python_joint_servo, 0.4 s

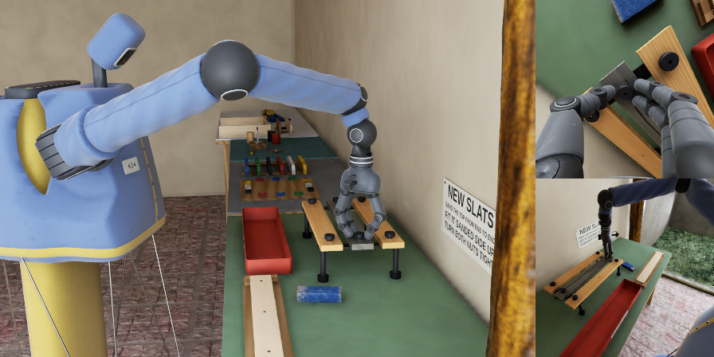R joints 115 21 -114 93 -74 22 6, 814 -62 141, -1 1 -100, -90 43 1, 29, tips 0 -27 177, 15 24 178, -15 25 178. Torso joints 598. Base. Camera 926 -1608 650, -22 95 -23, 97 22 -3
arm.servo_j([2.001, 0.371, -1.995, 1.625, -1.286, 0.389, 0.096])
arm.gripper.move(0.029)
arm.move_thumb(0.000, -0.027, 0.177)
arm.move_index(0.015, 0.024, 0.178)
arm.move_middle(-0.015, 0.025, 0.178)
torso.move(0.598)
base.move(0.000, 0.000, 0.000)

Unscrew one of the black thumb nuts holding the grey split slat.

arm.servo_j([2.004, 0.370, -1.998, 1.629, -1.282, 0.387, 0.822])
arm.move_thumb(0.000, -0.026, 0.177)
arm.move_middle(-0.015, 0.024, 0.178)
